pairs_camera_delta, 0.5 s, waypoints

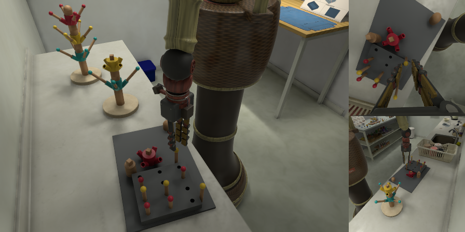R 9 82 775, 0 76 65, 67 -48 57, 29. Base. Camera 697, -1 -76 -65

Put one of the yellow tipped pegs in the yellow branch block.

position x=-4 y=+39 z=+31 | base forward=+0 left=+0 turn_left=+0.0
